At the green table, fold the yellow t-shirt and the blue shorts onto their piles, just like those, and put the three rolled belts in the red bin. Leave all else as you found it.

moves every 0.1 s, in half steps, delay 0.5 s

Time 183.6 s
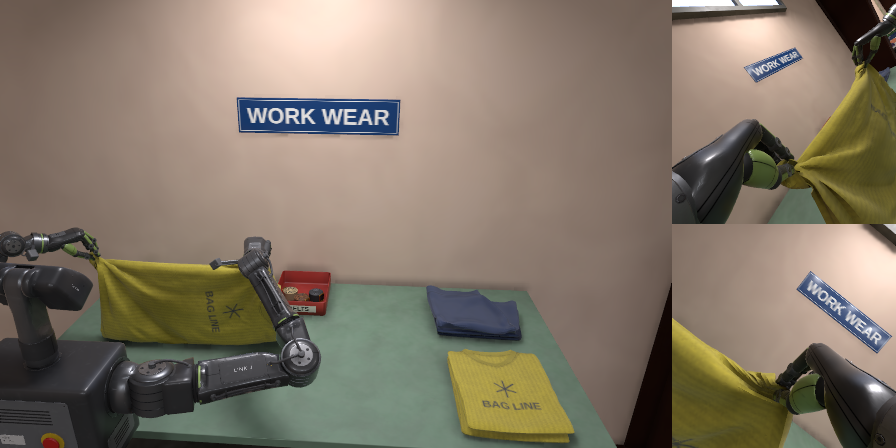C521 R437667592494579562493438578000t514536625i521550626m505552626r487548622l473549609e478680486 L310667602547579540440562449000t515461625i522447627m501450626r488452622l473451610e232684523

R500498534 L498496533 B483498500
R500498534 L498496533 B483499500
R497496534 L498496533 B483499499
R495496532 L497496531 B483499499
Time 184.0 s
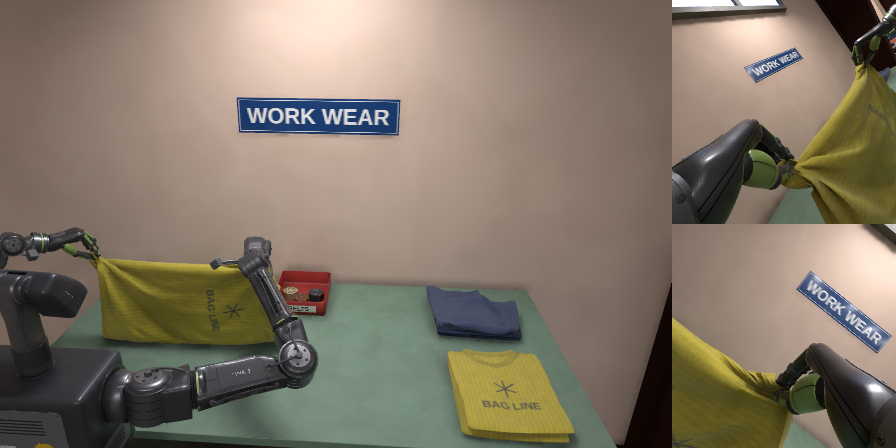C521 R437667591494579561493438578000t514536625i521550626m505552626r487548622l473549609e476681484 L310667602547579540440562449000t515461625i522447627m501450626r488452622l473451610e235684520

R497496531 L497496531 B483498499
R500496531500500500500 L497496531 B482498500
R500496531 L499496530 B483498500
R497496528 L497496528 B484499500
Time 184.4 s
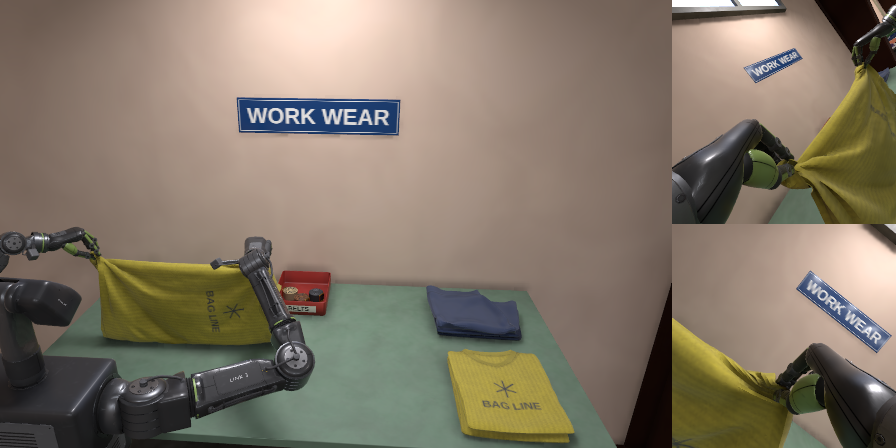C521 R437667592494579561493438578000t514536625i521550626m505552626r487548622l473549609e473681484 L310667602547579540440561449000t515461625i522447627m501450626r488452622l473451610e240683517

R497496531 L497498531e522486518 B484499500
R497498531 L497498531 B484499500
R498496525 L496494527 B485498499
R500496526 L499496524 B485498499
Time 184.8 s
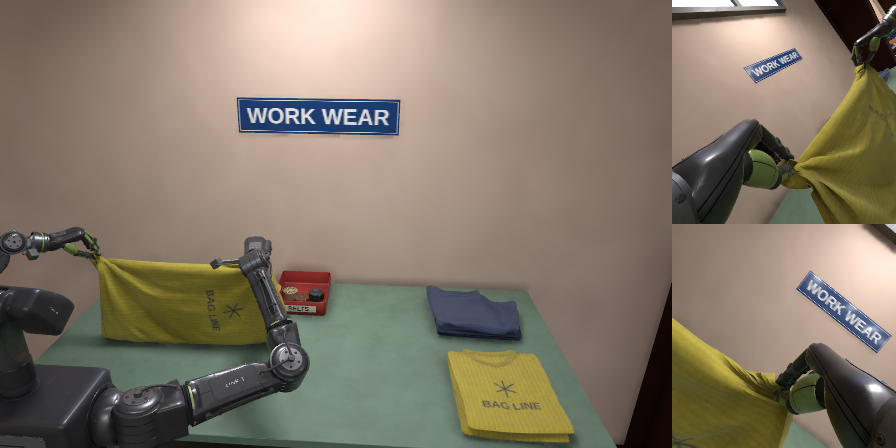C521 R437667592494579561493439579000t514536625i521550626m505552626r487548622l473549609e470681482 L310667602547579540440561449000t515461625i522447627m501450626r488452622l473451610e246682514

R499496527 L500496526 B486499500
R499496524 L499496524 B487499500
R496496524 L495496522 B487499500
R497498521 L497498521 B488499500
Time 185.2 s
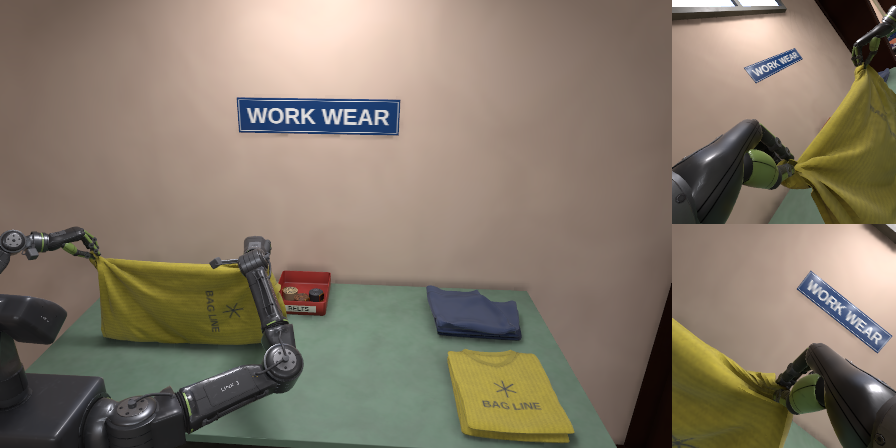C521 R437667592494579561493439579000t514536625i521550626m505552626r487548622l473549609e467680481 L310667602547579540440561449000t515461625i522447627m501450626r488452622l473451610e249680511

R498496517e487490513 L498496517503500500500 B489499500
R500496516 L498496517 B490499499
R500498516 L500496516 B491499499
R499498514 L499496514 B492499500
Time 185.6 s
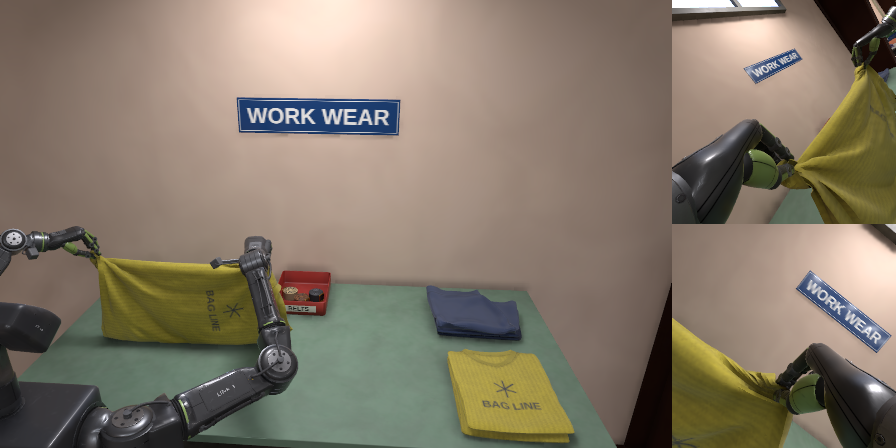C521 R437667592494579561493439579000t514536625i521550626m505552626r487548622l473549609e463680479 L310667602547579539440561448000t515461625i522447627m501450626r488452622l473451610e257678508

R497496513 L497496513 B492499500
R498496510 L498498510 B493500500
R499496506 L498498504 B495500500
R499496506 L497496503 B496500500
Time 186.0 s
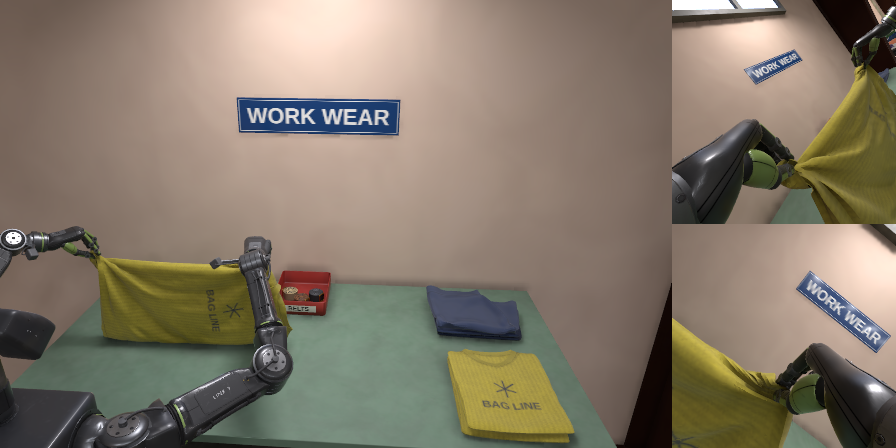C521 R438667591494579561493438579000t514536625i521550626m505552626r487548622l473549609e461678477 L311667602547579540440562449000t515461625i522447627m501450626r488452622l473451610e262675506

R499498506 L498498504
R498498501 L501496502 B498500500
hold
hold
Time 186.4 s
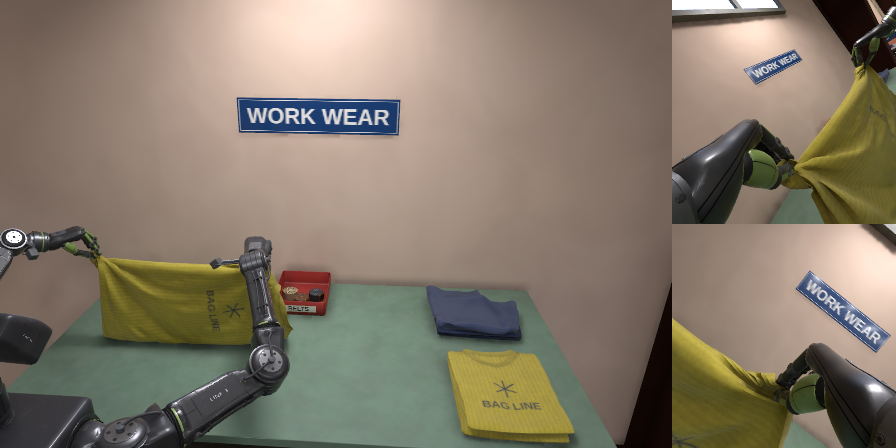C521 R437667591494579561493438578000t514536625i521550626m505552626r487548622l473549609e459678477 L310667602547579540440562449000t515461625i522447627m501450626r488452622l473451610e265673504

hold
hold
hold
hold
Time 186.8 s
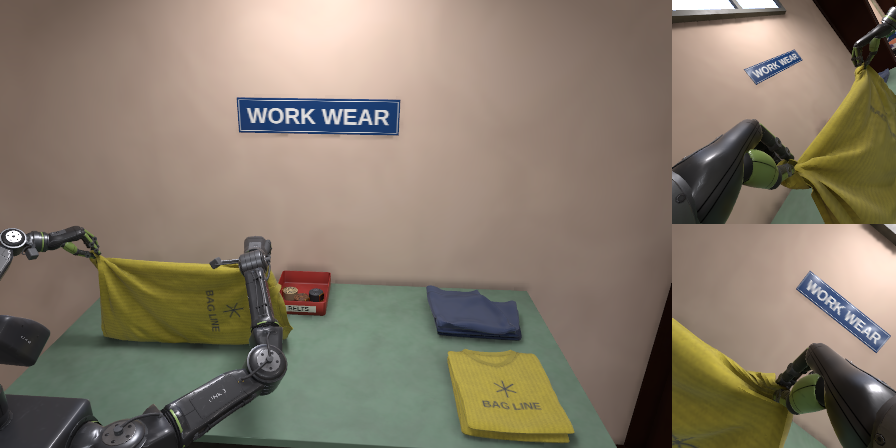C521 R437667591494579561493438578000t514536625i521550626m505552626r487548622l473549609e458677476 L310667602547579540440561449000t515461625i522447627m501450626r488452622l473451610e267672504

hold
hold
hold
hold
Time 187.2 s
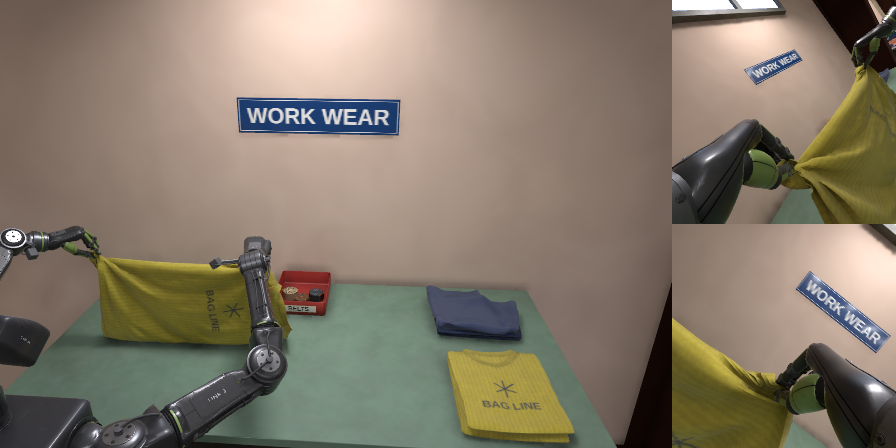C521 R437667591494579561493438578000t514536625i521550626m505552626r487548622l473549609e458678476 L310667602547579540440561449000t515461625i522447627m501450626r488452622l473451610e267672504

hold
hold
hold
R498500494 L499500493
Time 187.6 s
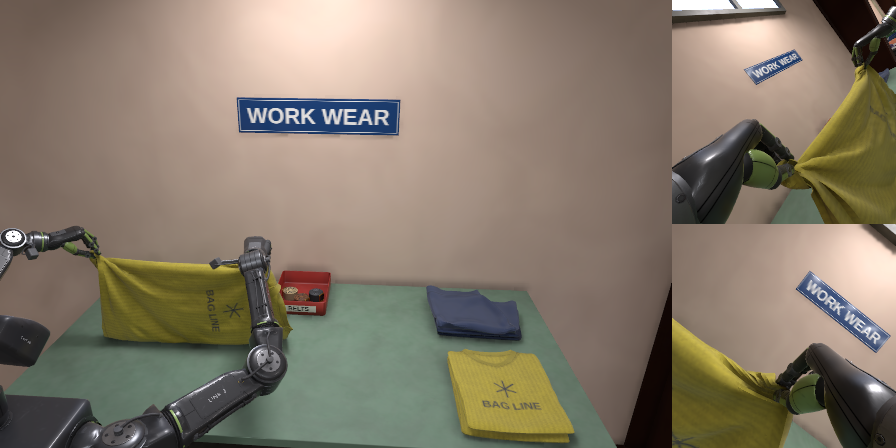C521 R437667591494579561493438578000t514536625i521550626m505552626r487548622l473549609e458678476 L310667602547579540440561449000t515461625i522447627m501450626r488452622l473451610e267672504

R498506488499500498500 L500506487500502503500
R497512484497500500500 L496512483500504503500
R498514481497500500500 L496514480498506504500
R497516477494498499500 L497520477498508504500
R497522474494498499500 L497524474498508504500
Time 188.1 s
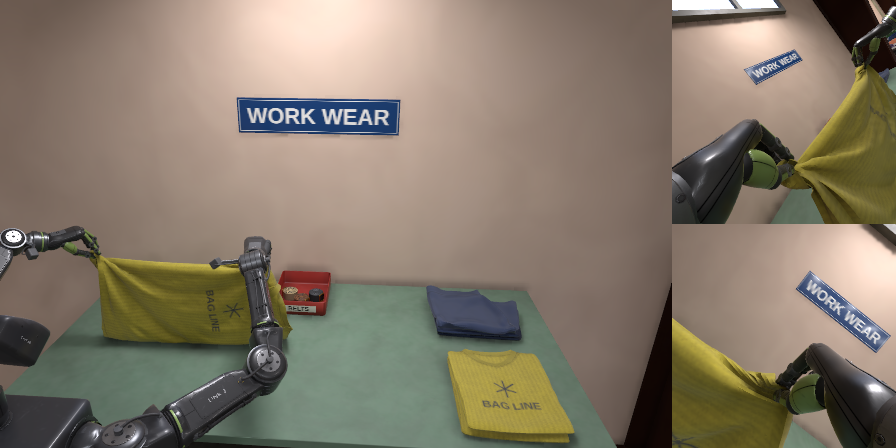C521 R437667591494579561493438578000t514536625i521550626m505552626r487548622l473549609e458678476 L310667602547579540440562449000t515461625i522447627m501450626r488452622l473451610e266672504

R496526473494498499500 L496528470497508505500
R496530467494500499500 L495530465497510505500
R496532464493500498500 L495534463495512507500
R497534461492498499500 L495536460495512507500
